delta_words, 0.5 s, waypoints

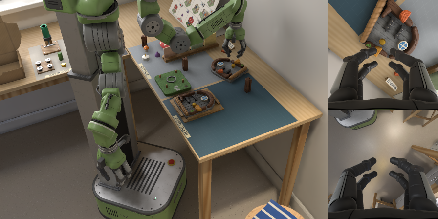R -239 1027 807, 0 100 0, 81 0 -58, 29, tips 18 -22 146, 18 23 147, -18 23 146, -18 -23 146. L 272 1072 1584, -1 100 -1, -96 0 27, 28, tips 19 22 147, 18 -22 147, -18 -21 147, -18 22 147. Base. Camera 1915, -5 67 74, 100 7 0

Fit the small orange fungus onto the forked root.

R left 1 tipaway 0 close 1t500500500i500499500m500499500r500500500 L left 32 down 25 away 130 ccw 50t500500500i500501500m500501499r500499500 B500500500
